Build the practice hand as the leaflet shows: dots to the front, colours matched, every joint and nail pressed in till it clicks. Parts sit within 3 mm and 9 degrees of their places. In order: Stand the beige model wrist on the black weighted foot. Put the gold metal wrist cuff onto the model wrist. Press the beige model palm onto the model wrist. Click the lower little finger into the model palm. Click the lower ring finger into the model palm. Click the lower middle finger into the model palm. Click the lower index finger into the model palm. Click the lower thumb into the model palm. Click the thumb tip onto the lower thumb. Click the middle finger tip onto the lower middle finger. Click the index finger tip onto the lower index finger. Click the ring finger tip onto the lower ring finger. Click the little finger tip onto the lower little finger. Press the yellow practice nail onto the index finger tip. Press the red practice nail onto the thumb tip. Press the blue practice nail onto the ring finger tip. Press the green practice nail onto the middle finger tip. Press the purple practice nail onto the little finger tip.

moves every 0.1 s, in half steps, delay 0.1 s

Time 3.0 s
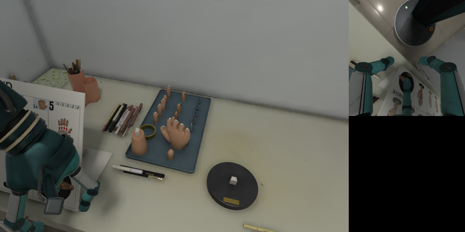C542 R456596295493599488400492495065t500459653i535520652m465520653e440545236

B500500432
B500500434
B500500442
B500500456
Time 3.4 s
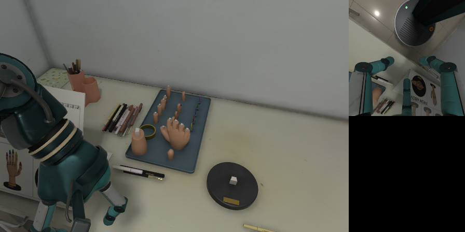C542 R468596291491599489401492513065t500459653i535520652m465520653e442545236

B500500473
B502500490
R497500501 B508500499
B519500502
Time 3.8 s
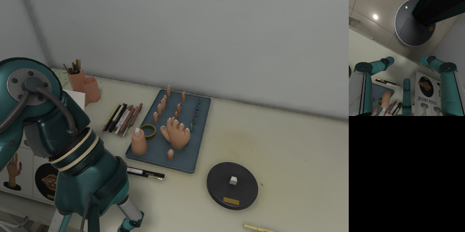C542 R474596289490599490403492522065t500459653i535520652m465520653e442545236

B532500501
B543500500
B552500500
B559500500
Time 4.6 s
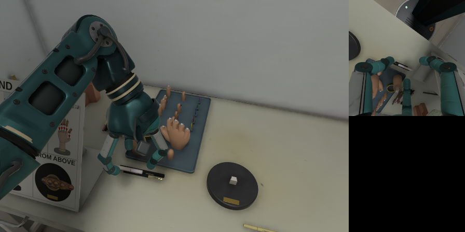C542 R484596325490599490403492522065t500459653i535520652m465520653e453545272

B564500500
B560500500
B553500500
B543500499
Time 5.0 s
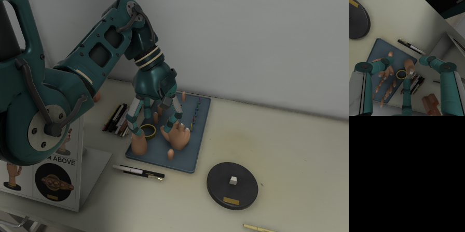C542 R492596352490599490403492522065t500459653i535520652m465520653e460545298

B532500499
B520500500
hold
hold
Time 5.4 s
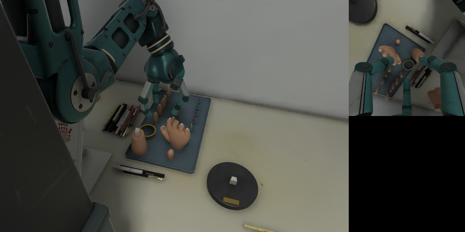C542 R496597366490599490403492522065t500459653i535520652m465520653e464545312

hold
R490502494 B501500500
R480508498
R463516497
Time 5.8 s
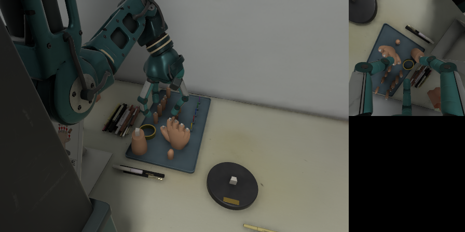C542 R495596365490599491403492522065t500459653i535520652m465520653e464545312

R445520492
R434526483500498500500
R436528480
R452528487
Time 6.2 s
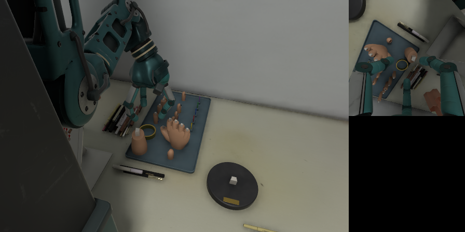C542 R485601364491599490403493522065t500459653i535520652m465520653e466544307

R470526492
R485522498
R495516502
R499508502
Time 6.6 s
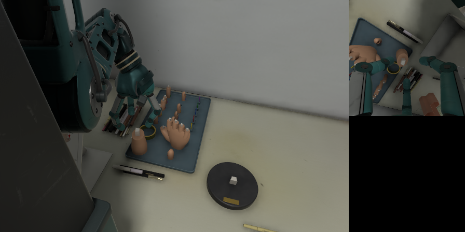C542 R477606362491599490403493521065t500459653i535520652m465520653e469543305

R498504499
hold
R500502500
hold
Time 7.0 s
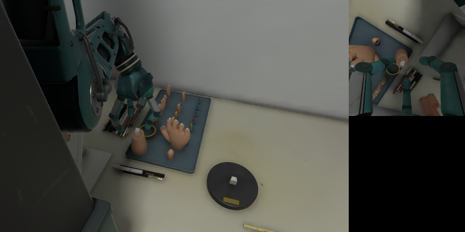C542 R477607361490599490403493521065t500459653i535520652m465520653e469543305

hold
hold
hold
R500502500
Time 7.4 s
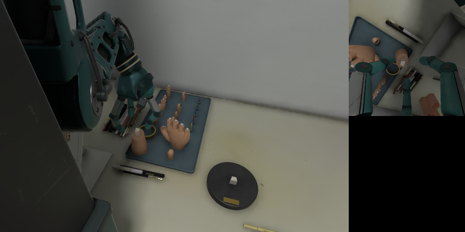C542 R477607362490599490403492521065t500459653i535520652m465520653e469543305

R502506501
R503510502
R503512502
R502512501500498500500
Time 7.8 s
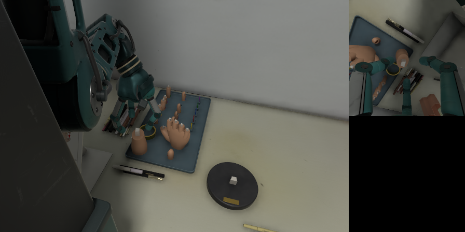C542 R477609362490599490403492521065t500459653i535520652m465520653e469543306

R502510501
R502510501
R503510502
R503510502
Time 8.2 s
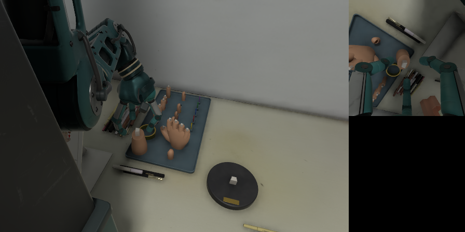C542 R478611362490599490402492520065t500459653i535520652m465520653e468543306

R503510502
R502512501
R501512503
R501510503
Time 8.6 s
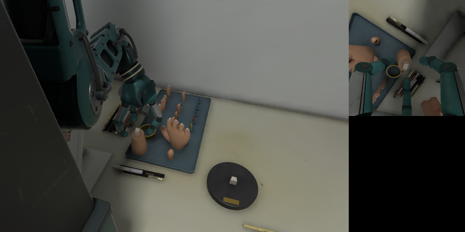C542 R478613363490599490402492520065t500459653i535520652m465520653e468544307

R502510501
R502510501
R500512500
R500512500
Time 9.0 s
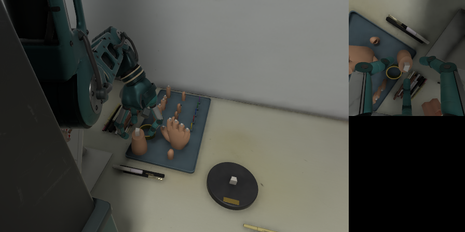C542 R479616363490599490402492520065t500459653i535520652m465520653e468544307

R500512500
R500510500
R500510500
R502512501
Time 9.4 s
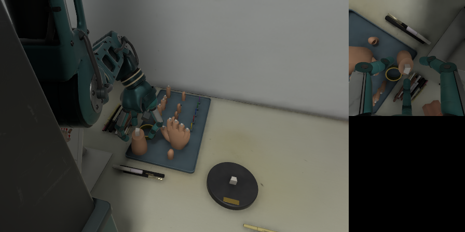C542 R479618363490599490402492520065t500459653i535520652m465520653e468544308

R502512501
R500512500
R500510500
R500512500
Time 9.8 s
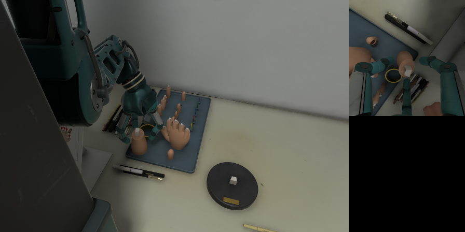C542 R479621363490599490402492520065t500459653i535520652m465520653e468544309

R500512500
R500512500
R500510500
R500508500
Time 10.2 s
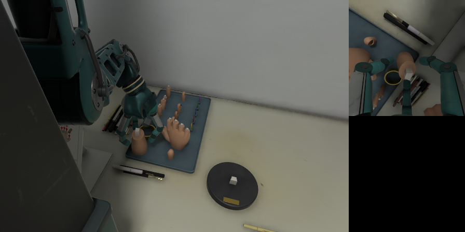C542 R479623363490599490402492520065t500459653i535520652m465520653e468544309

hold
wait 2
Rt500506500i495497500m505497500
Rt500512500i491495500m510494500
Rt500512500i490494500m511494500
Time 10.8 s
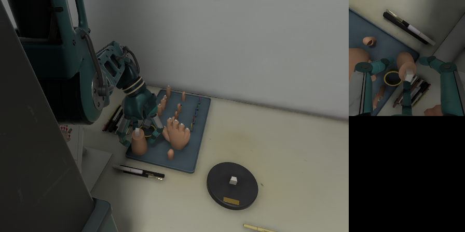C542 R479624363490599490402492520064t500460653i534520652m465520653e468544310

Rm507496500
Rt500510497i488493496m512493495
Rt500522490i473485486m527484485
Rt500533481i461478472m539477471
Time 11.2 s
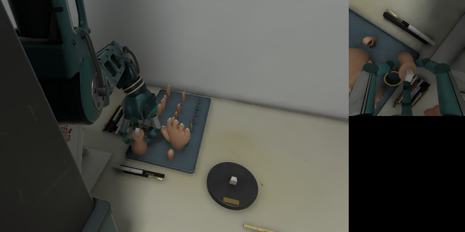C542 R479624363490599490402492520041t500472652i525514652m475514653e468544310

Rt500534480i461477470m540477470
Rt500533481i462478471
Ri462478472m538478471
hold
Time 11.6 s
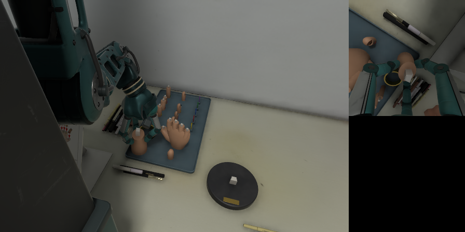C542 R479624363490599490402492520036t500474651i523513651m477513651e468544310

hold
R500488500
R503474499
R513464498499506497500
R527458492498516496500
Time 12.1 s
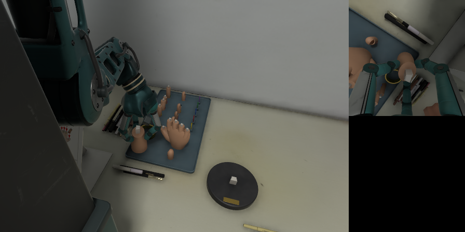C542 R479621363490599490402493521036t500474651i523513651m477513651e468544309

R546458487496526495500
R565462479494534494500
R587468471494546490500
R603472464495554488500
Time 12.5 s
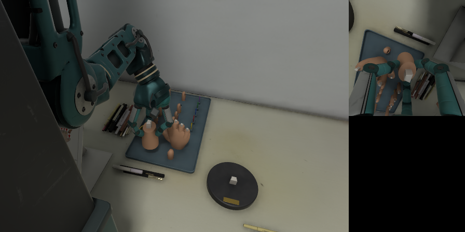C542 R490612359492599489409497540036t500474651i523513651m477513651e465544309

R616480467496560486500
R621488472496562486500
R624498483499564486500
R625504495500564484500
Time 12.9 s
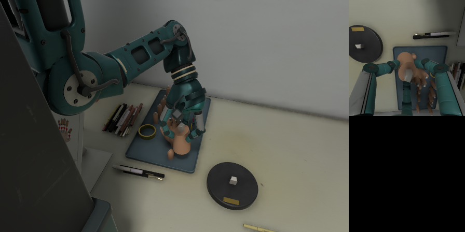C542 R514609353495599490434504575036t500474651i523513651m477513651e464545318

R622510505502564485500
R618514512503564486500
R609514514505564487500
R600512515505564487500
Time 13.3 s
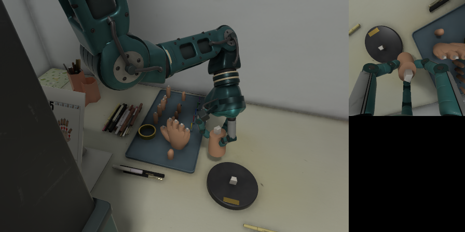C542 R539612354500600493475506597036t500474651i523513651m477513651e480544334

R588508515505564487500
R576506516506564490500
R562502512508564491500
R550498510508564491500
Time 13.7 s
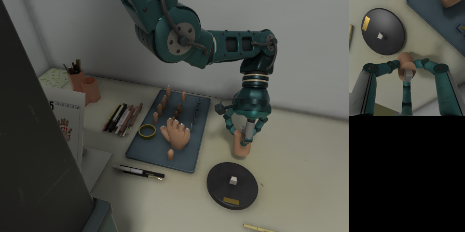C542 R556614357506600496522502598036t500474651i523513651m477513651e500537344

R535498506508564491500
R527498506508564491500
R519498504508566493500
R514498503508566493500
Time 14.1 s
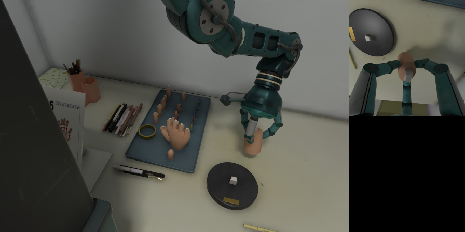C542 R564614359511599498563495578036t500474651i523513651m477513651e513529347

R509498500510564494500
R507500499509564496500
R505498496508564498500
R503498495508564498500
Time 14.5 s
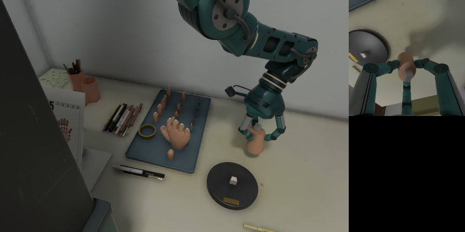C542 R566614359514599498591488540036t500474651i523513651m477513651e518526345

R497500494507564499500
R495500493506564501500
R493498489506564501500
R488498484506564501500
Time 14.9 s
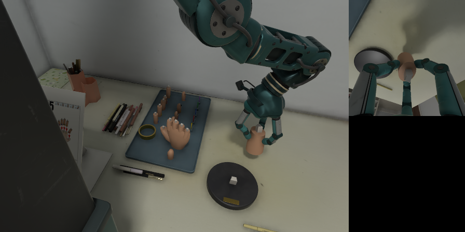C542 R565613357513599496599487494036t500474651i523513651m477513651e518527341

R487496483504566500500
R483496481504566500500
R482496478504564500500m538477472
R482496476505564498500
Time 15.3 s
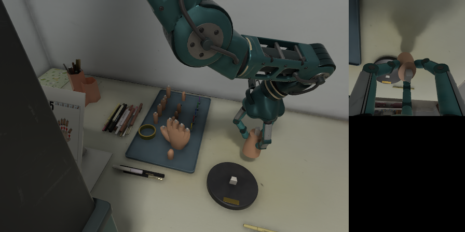C542 R562613354510599494585489449036t500474651i523513651m477513651e511533335

R480494475504564498500
R478494474504566498500
R477492471504566498500
R477492471505564496500
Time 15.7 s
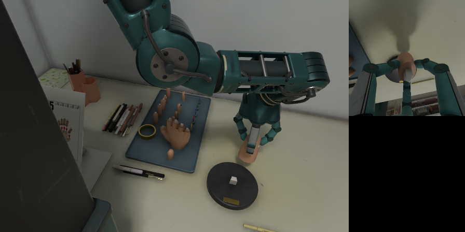C542 R558612349508599493553490416036t500474651i523513651m477513651e500539329

R476494470505564496500
R475494467503564495500
R476494466503564495500
R476492466503564495500
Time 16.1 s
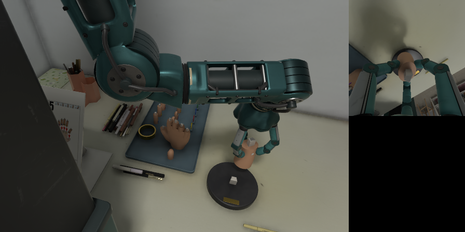C542 R553610342508599492509492401036t500474651i523513651m477513651e487543326

R477492468503562495500
R477492471503556495500t500532482i463477472m537477472
R482498476503544495500
R488504481502532497500
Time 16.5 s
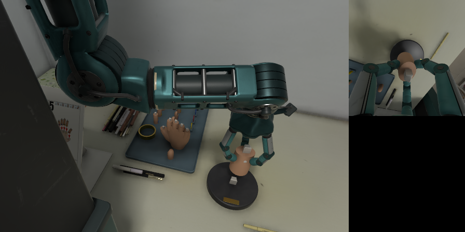C542 R548609335507599492467495406036t500474651i523513651m477513651e474545324

R493510489499518497500
R497514494498508499500i463477471m537477472
R499512497i463477471m537477472
R500508500500502500500i463477471m537477472
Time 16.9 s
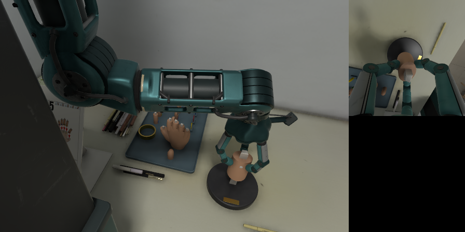C542 R547611333508599491455496411036t500474651i523513651m477513651e469545324

Ri463477472m538477472
Rt500533481i462477471m538477471
R500500500i462477471m538477471
Ri462477471m538477472
Ri462477471m538477472
Ri462477471m538477472
Ri463477471m538477472
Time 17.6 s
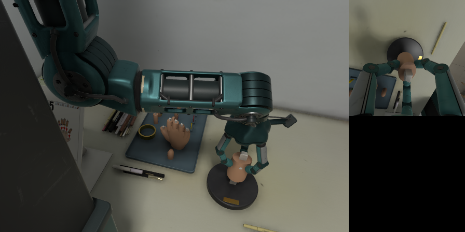C542 R547612333508599491455496411036t500474651i523513651m477513651e469545324

R498502499i463477471m538477472
R496504495i463477471m538477472
R495504493i462477471m538476472
R497504494i462477471m538476472
R498506496i462477471m538476472
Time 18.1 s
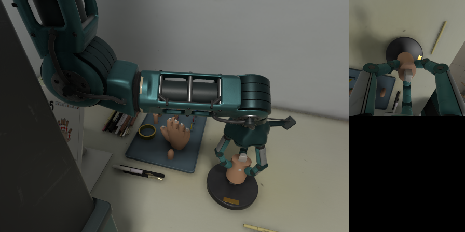C542 R547613332508599491455496411036t500474651i523513651m477513651e469545324

R498510499i463477471m537476472
R500510500i463477471m537476472
R502510501i463477471m537476472
R499510502i463477471m537476472
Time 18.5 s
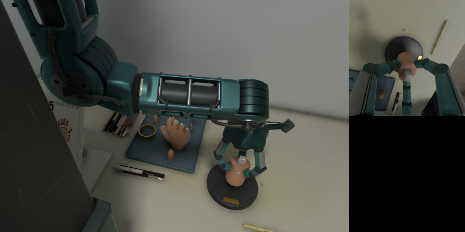C542 R546615332508599491455496411036t500474651i523513651m477513651e469545324

R499510502i463477471m537476472
R500510500i462477471m537476472
R500510500i462477471m537476472
R500510500i463477471m537476472
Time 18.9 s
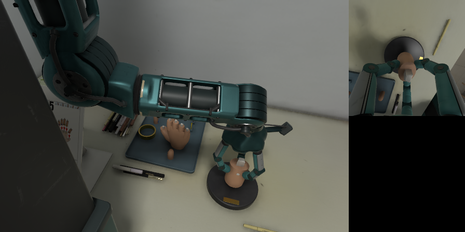C542 R546617332508599491455496411036t500474651i523513651m477513651e469545324

R500510500i463477471m537476472
R500510500i463477471m537476472
R500510500i463477471m537476472
R500510500i463477471m537476472
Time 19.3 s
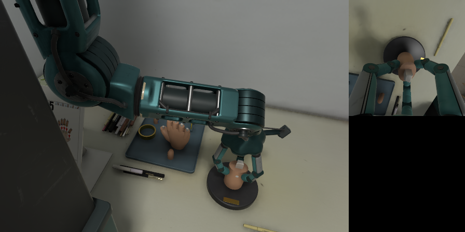C542 R546620332508599491455496411036t500474651i523513651m477513651e470545324

R500510500i463477471m537476472
R500512500i463477471m537476472
R498516499i462476471m538476471
R498520499i462476471m538476471
